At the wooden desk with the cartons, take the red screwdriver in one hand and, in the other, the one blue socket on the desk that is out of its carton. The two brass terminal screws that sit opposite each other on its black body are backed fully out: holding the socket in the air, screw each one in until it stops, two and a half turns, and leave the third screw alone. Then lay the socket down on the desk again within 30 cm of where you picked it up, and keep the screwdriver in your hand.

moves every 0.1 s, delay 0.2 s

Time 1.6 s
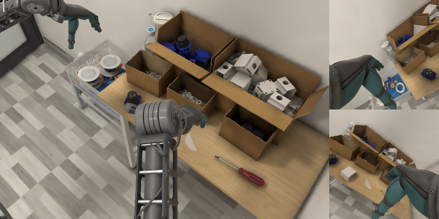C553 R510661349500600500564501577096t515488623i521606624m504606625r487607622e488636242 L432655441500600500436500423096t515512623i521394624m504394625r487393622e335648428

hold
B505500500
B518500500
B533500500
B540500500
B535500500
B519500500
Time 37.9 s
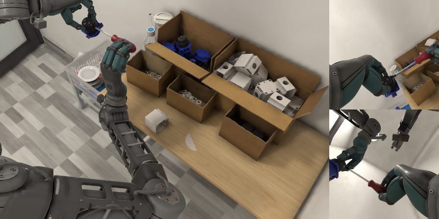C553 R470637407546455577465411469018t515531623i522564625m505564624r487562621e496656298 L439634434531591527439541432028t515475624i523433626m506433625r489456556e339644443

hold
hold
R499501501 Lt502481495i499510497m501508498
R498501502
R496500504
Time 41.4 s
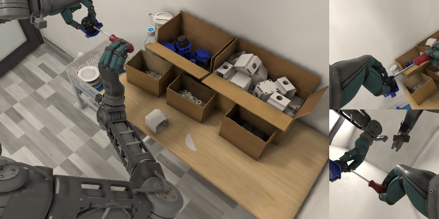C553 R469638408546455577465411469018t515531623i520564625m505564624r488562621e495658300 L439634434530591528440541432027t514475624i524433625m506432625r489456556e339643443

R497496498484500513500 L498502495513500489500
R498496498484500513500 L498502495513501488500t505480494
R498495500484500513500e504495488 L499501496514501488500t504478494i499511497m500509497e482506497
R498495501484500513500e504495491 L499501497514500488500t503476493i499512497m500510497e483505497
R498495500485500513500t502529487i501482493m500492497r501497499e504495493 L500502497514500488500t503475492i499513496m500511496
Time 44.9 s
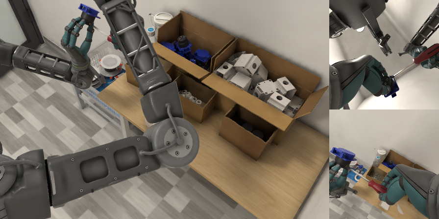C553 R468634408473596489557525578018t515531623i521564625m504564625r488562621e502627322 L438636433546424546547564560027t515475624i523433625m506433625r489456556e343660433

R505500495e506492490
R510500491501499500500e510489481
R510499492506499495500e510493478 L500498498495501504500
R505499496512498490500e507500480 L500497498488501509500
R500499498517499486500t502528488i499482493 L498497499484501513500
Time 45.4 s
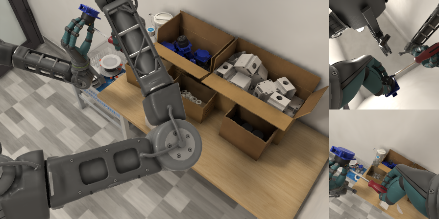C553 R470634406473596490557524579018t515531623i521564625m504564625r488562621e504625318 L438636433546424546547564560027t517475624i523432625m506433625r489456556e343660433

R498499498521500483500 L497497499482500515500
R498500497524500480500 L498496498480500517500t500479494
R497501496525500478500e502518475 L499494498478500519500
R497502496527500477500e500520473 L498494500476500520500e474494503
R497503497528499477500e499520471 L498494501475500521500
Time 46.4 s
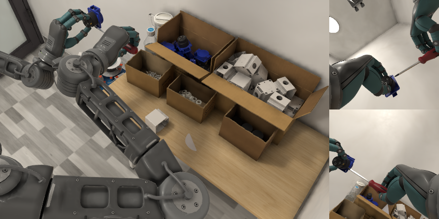C553 R472634405534570562538429559018t515531623i520564625m504564625r488562621e506638293 L439635433568505573496600497027t516475624i523432625m506433625r489456556e321657434

R500506499527500477500e491520491 L502495502478500519500e512488510
R500507499527500477500e491518497 L503496502477500520500e518488511
R500507500527500477500e493515504 L503497502476501520500e522488510
R501506500526500478500e494512511 L503497503477501520500t500479494i499511497
R500506501525500479500 L503497503479500518500
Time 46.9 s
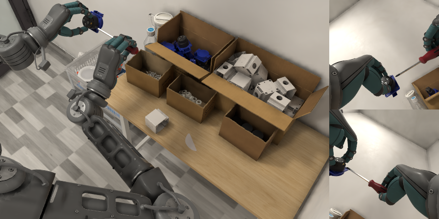C553 R472636405552518583505402519018t515531623i520564625m504564625r488562621e502647287 L439634434558555561464584459027t516475624i523432625m506433625r489456556e325652438

R499505502522500481500 L503498503481500517500
R497505503519499483500 L502499502483500515500
R497503503516499486500 L502499502486500512500
R498502502509500492500 L501499501492500507500
R499500501 Lt501480495
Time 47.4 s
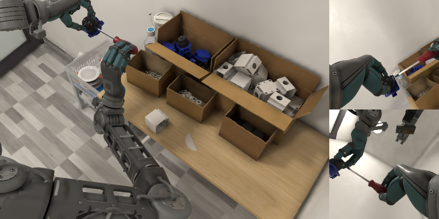C553 R472637405549465580470407478018t515531623i520564625m504564625r488562621e498653295 L439634434536587534443549434027t515475624i523432625m506433625r489456556e338647442

hold
hold
Lt501481495i499510498
Li499509498m500508497
R501499500 Lt501482495
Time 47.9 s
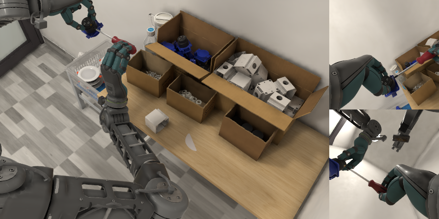C553 R471637406546456577464412471018t515531623i520564625m504564625r488562621e497654298 L439634434530591528440541431027t515475625i523433625m506433625r489456556e341646442

R501499500
Lt501483496i499508498
Lt501484496m500507498
hold
Lt501485496
R499499501
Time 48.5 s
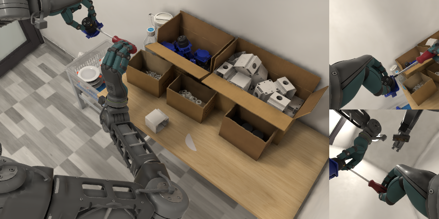C553 R471637406546456577464411471018t515531623i520564625m504564625r488562621e498654298 L439634434530591528440541431028t514475625i524433625m506433625r489456556e341646442

R497499503 Li499507498
R496499504 Lt502485496
R498499502 Lt502483496i499508498
Lt502482495m500508497
Lt502481495i499509498m500509497
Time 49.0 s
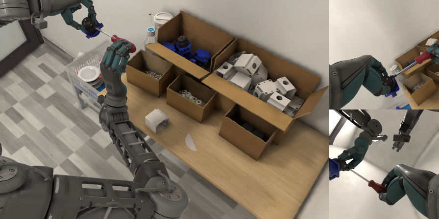C553 R470636407546456577464411471018t515531623i520564625m504564625r488562621e497654299 L439634434530591528440541431028t514475624i524433625m506432626r489456556e341646442

hold
hold
hold
R499500500
Lt502483496
hold
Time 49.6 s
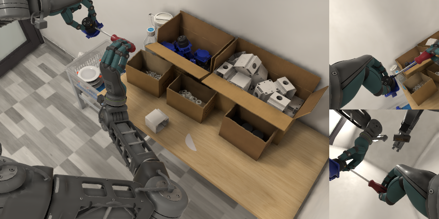C553 R470636407546456577464411471018t515531623i520564625m504564625r488562621e497654299 L439634434530591528440541431027t515475624i524433626m506432625r489456556e341646442

hold
R499500501
R498500502 Lt502484496i499508498m500507497
R497500504
R496500505
R496500503
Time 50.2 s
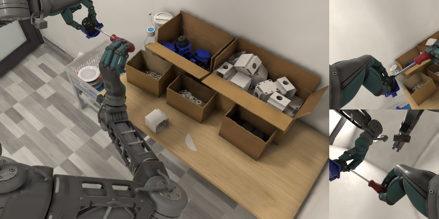C553 R469636407546456577464411471018t515531623i520564625m504564625r488562621e497655299 L439634434530591528440541431028t515475624i524433625m507433625r489456556e341646442

Lt503482495m499508497
hold
R499500501
R499500501499500501500 L501500499500500499500t505481495i498509497m500509497
R498498501494500505500 L500500498505500495500
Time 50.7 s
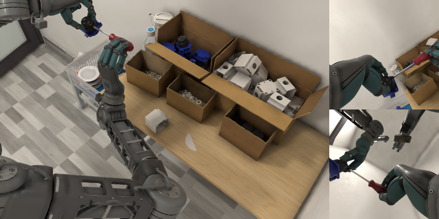C553 R468636408546456577464411471018t514531623i520564625m504564625r488562621e496655300 L439634434530591528440541431027t514475624i524433625m506432625r489456556e341646442

R498497500489500510500e504496490 L500501497510500491500
R498496499485500513500 L499502495513501488500t504479494i499510497m500510497
R498496499484500513500 L499502495513501488500t504478493i499511497e480505498
R498496500484499513500 L499501496513501488500t504477493m500511496
R498496501485499513500t503529488m500491496r500496499 L499501497514500488500
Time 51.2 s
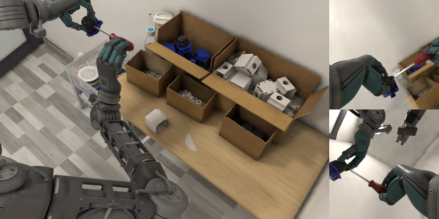C553 R469636408551472581474405483018t514531623i520564625m504564625r488562621e498654297 L439634434539584538445554436027t515475624i523433625m506432625r489456556e336648441

R499496501485500513500 L499502496514500488500t505478493
R498496500484500513500 L500502496514500488500
R498496500484500513500e504494497 L500502497513501488500
R498496500484500513500e504492501 L500502497513501488500
R498496501484500514500e505492503 L499502497514501488500
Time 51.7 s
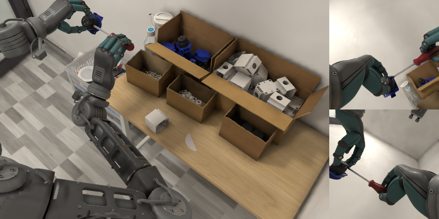C553 R468635408553507585497401510018t514531623i520564625m504564624r488562621e499653292 L439634434554563556459578452027t515475624i524433625m506433625r489456556e327651439

R498496501484500514500 L500503497514500488500t504476493i498512497
R498496501484500513500 L500503497514500488500
R499496501485499513500 L500503497514501488500e495505495
R499497502484499513500 L500503497514501488500t504477493
R499497502484500513500 L501503498514501488500t504478494i499511497
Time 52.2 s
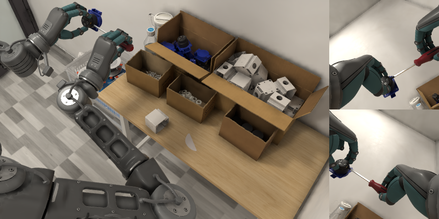C553 R468635408548541578520409536018t514531623i520564625m504564624r488562621e501649293 L438634434564536568476593473027t515475624i523433625m506433625r489456556e321655436

R498497502484500513500e504488516 L501503498513500488500
R498497502484500514500 L501504498513501488500t504479494i499510497m500510497
R499497503484499514500 L501503497514501488500t504480494m500509497
R499498503484499513500 L501504498514501488500
R499498503484499513500 L502503498514500488500t504480495
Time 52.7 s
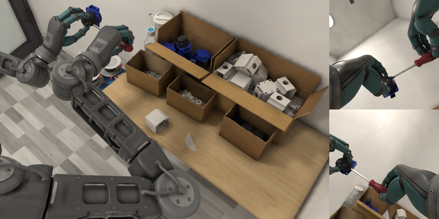C553 R468635408535570562539429558018t514531623i520564625m504564624r488562621e503644299 L438634433568505573496600497027t515475624i523433625m506433625r489456556e320658434

R499498503484500513500 L502504498514500489500t504479494
R499498503484500513500e500489519 L502503498514501489500t504478494i499510497m500510497e514501501
R499498503485499513500 L502503498514501488500
R499498503485499514500 L502503499514501488500
R499499502485499513500 L503503498513501489500
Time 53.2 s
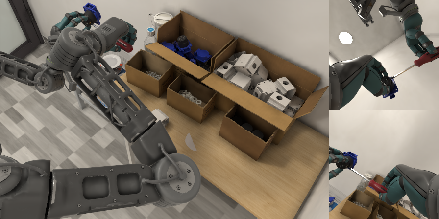C553 R468635408516590540552458574018t514531623i520564625m504564624r488562621e503639308 L438635433566474571515597521027t514475624i523433625m505433625r489456556e324660433

R498500502490499509500 L502502498509501493500t506479494
hold
hold
L502500498500500500500
hold
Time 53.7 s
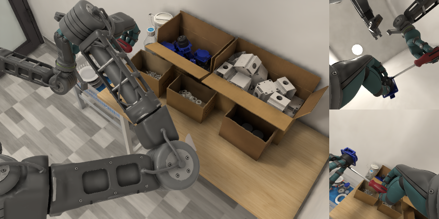C553 R468634408500597523557481580018t514531623i520564625m504564624r488562621e502637314 L438635433561453564529588537027t514475624i524433625m505432625r489456556e330660433

R499500500
R507500493499500500500
R516500486 L501500497500501500500
R526502482500500498500 L501499498496501500500
R529503483501500497500 L501499499492500502500t501480494m500508496
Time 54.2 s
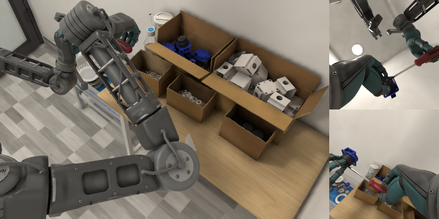C553 R468634407500597522556482580018t515531623i520564625m504564624r488562621e503637312 L438635433561453564529588537027t516475624i524433625m505433625r489456556e330661433

R528504485504501495500 L501499499493495507500
R524503488507501494500 L501498499495489512500
R519504493510500492500 L501497499497484515500t500478494i498511497
R515504497512500490500e500502471 L501497498498482518500t500476493i498512497m500509497
R510505501514500488500 L502497498499481521500e497501499
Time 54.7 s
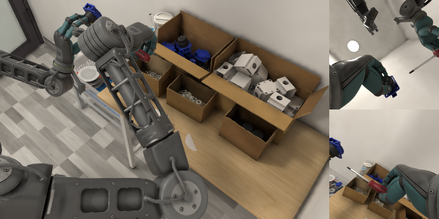C553 R482636400506596527556474579018t515531623i520564625m504564624r488562621e506637296 L439635433560465572519594530027t518475624i524433625m505434624r489456556e328662432

R506505503515500487500 L503498498500481524500t501475493m500510497
R504505505517500486500 L503498498501480526500t501476493
R504506505518500484500 L503498498502480528500
R503506503519500483500 L503498498503481530500t500479494m501510497e508502500
R502505503520500483500 L504498499504482532500t500481495i499511497m501509497
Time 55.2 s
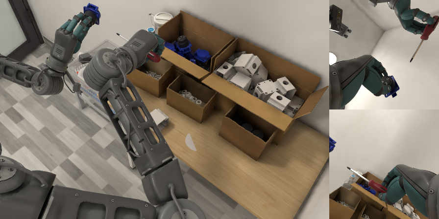C553 R488638401525583550547444568018t515531623i520564625m504564624r488562621e504641283 L439635432542486590472592527027t517475624i523432626m506433625r489456556e327663430

R502505503521500483500 L503498500505483534500t500482495i499510497
R502505502521500482500e486520486 L503499500506485535500t500483495m500508496e516497503
R501506500521500481500e486519489 L503500499507487536500t501484496i498509498m499508497
R500505500522500481500e486520494 L503501500507488538500i498508498m499507497
R499505500521500482500 L502501500508491539500t501480494i498509497m499508497
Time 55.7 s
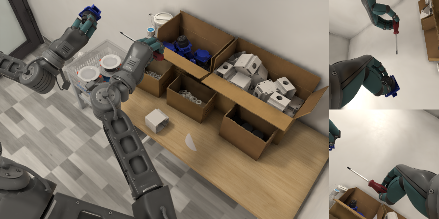C553 R490639403546550574526413542018t515531623i520564625m504564624r488562621e499651274 L440635432516496599421559515027t516475624i524433625m507433625r489456556e333664431

R499503499521500482500 L501502500508493540500t501479494i499510497m500509497
R498503498520499483500 L501502500509496539500e518484510
R498503497519499484500 L500502500509498539500t502476493i499512497m500511496
R497501496518500485500 L499501501509500539500
R496500495516500486500 L499501501508502538500
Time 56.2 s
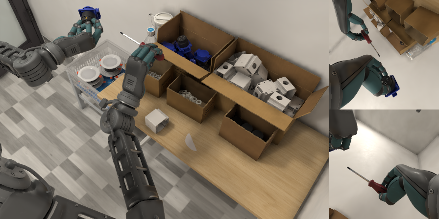C553 R490640403554504584496400508018t515531623i520564625m504564624r488562621e492660274 L440635432506489599400494505027t515475624i524433625m506433625r489456556e343659434

R495500495514500487500 L498501501508505537500
R494500495513500489500 L498501500508506536500t501478493
R489499498511500491500 L497501501508508534500
R484498502509500493500 L497501501507510533500
R482497504506500495500 L497500502506511531500t502479494i498511497m500510496
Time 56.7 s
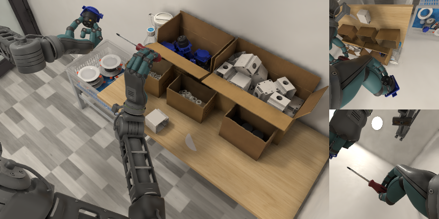C553 R488639400551468580473406480018t515531623i520564625m504564624r488562621e491664280 L440636432521482596426432504027t515475624i524433625m506433625r489456556e348649439

R481497504503500497500 L497499501506511529500
R482497503501500499500 L497499501505512526500
R482498504 L497499501505512524500
R483498506t501529488i501482493r500496498 L497499502504512521500
R484498507 L498499502503510518500
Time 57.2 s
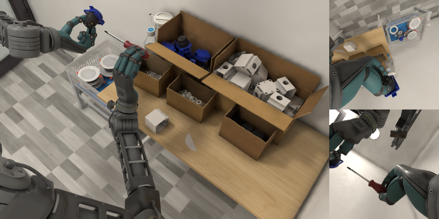C553 R479638402548457576465411472018t515531623i520564625m504564624r488562621e488667285 L440636432547491588473404505027t515475624i524433625m506433625r489456556e349640443

R488498507 L499499501502506511500
R491499506i498484495r500496499
hold
L500500500500500500500
hold
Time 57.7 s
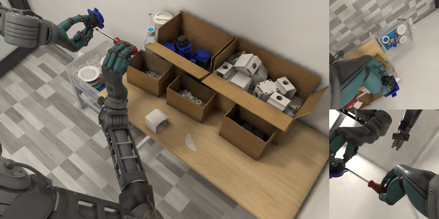C553 R472637405548457576466411471018t515531623i523564625m504564624r487563621e486670289 L439636432561501580498400502027t515475624i524433625m506433625r489456556e348634445

Rt501527489i499484494m500492497
Rt501526490
R497500500m500493497
R496499500
R496499500t501526490i500485495
hold
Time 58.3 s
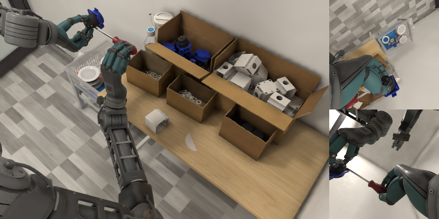C553 R471637405548457576465411472018t514531623i521564625m504564625r487562621e485670289 L439636432561501580499400502027t515475624i524433625m506433625r489456556e348634445

hold
hold
R500499501
R499498502
hold
